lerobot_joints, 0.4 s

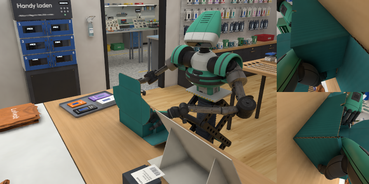R joints 46 40 -41 98 66 -53 -68, 590 -114 29, 60 -1 -80, 2 100 0, 4, tips 13 37 123, 21 55 123, 4 56 123, -12 56 121, -28 58 110. L joints 47 50 -53 103 59 -28 -66, 608 127 40, 82 1 -57, -2 100 -1, 0, tips 10 -39 123, 21 -52 124, 4 -51 125, -13 -51 122, -28 -51 109. Torso joints 223. Base. Camera 1305 1065 706, -52 -78 -35, -83 56 -2
{"right_j1.pos": 45.9, "right_j2.pos": 39.7, "right_j3.pos": -41.3, "right_j4.pos": 97.9, "right_j5.pos": 66.0, "right_j6.pos": -53.4, "right_j7.pos": -67.8, "right_grip.pos": 4, "right_thumb_x.pos": 12.8, "right_thumb_y.pos": 36.6, "right_thumb_z.pos": 123.4, "right_index_x.pos": 21.3, "right_index_y.pos": 55.0, "right_index_z.pos": 123.0, "right_middle_x.pos": 4.2, "right_middle_y.pos": 56.0, "right_middle_z.pos": 123.5, "right_ring_x.pos": -12.3, "right_ring_y.pos": 56.1, "right_ring_z.pos": 121.3, "right_little_x.pos": -27.5, "right_little_y.pos": 58.3, "right_little_z.pos": 109.5, "left_j1.pos": 47.3, "left_j2.pos": 49.9, "left_j3.pos": -52.6, "left_j4.pos": 102.6, "left_j5.pos": 58.6, "left_j6.pos": -27.7, "left_j7.pos": -65.9, "left_grip.pos": 0, "left_thumb_x.pos": 10.3, "left_thumb_y.pos": -39.0, "left_thumb_z.pos": 123.1, "left_index_x.pos": 20.5, "left_index_y.pos": -51.8, "left_index_z.pos": 124.3, "left_middle_x.pos": 4.3, "left_middle_y.pos": -51.3, "left_middle_z.pos": 125.1, "left_ring_x.pos": -12.5, "left_ring_y.pos": -51.1, "left_ring_z.pos": 121.7, "left_little_x.pos": -28.4, "left_little_y.pos": -50.7, "left_little_z.pos": 109.3, "t1.pos": 222.8, "forward.pos": 0.0, "left.pos": 0.0, "turn_left.pos": 0.0}

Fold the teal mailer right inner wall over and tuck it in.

{"right_j1.pos": 45.4, "right_j2.pos": 39.8, "right_j3.pos": -40.8, "right_j4.pos": 97.4, "right_j5.pos": 67.8, "right_j6.pos": -51.8, "right_j7.pos": -70.8, "right_grip.pos": 0, "right_thumb_x.pos": 19.6, "right_thumb_y.pos": 71.4, "right_thumb_z.pos": 106.4, "right_index_x.pos": 20.5, "right_index_y.pos": 42.0, "right_index_z.pos": 118.0, "right_middle_x.pos": 4.3, "right_middle_y.pos": 49.8, "right_middle_z.pos": 121.1, "right_ring_x.pos": -12.0, "right_ring_y.pos": 52.4, "right_ring_z.pos": 119.8, "right_little_x.pos": -27.5, "right_little_y.pos": 57.3, "right_little_z.pos": 109.5, "left_j1.pos": 46.4, "left_j2.pos": 49.5, "left_j3.pos": -54.0, "left_j4.pos": 100.2, "left_j5.pos": 59.9, "left_j6.pos": -24.5, "left_j7.pos": -69.2, "left_grip.pos": 1, "left_thumb_x.pos": 17.5, "left_thumb_y.pos": -59.5, "left_thumb_z.pos": 115.2, "left_index_x.pos": 20.0, "left_index_y.pos": -42.2, "left_index_z.pos": 120.2, "left_middle_x.pos": 4.4, "left_middle_y.pos": -44.3, "left_middle_z.pos": 121.9, "left_ring_x.pos": -12.5, "left_ring_y.pos": -47.6, "left_ring_z.pos": 119.9, "left_little_x.pos": -27.1, "left_little_y.pos": -48.9, "left_little_z.pos": 108.6, "t1.pos": 222.4, "forward.pos": 0.1, "left.pos": 0.0, "turn_left.pos": 0.0}
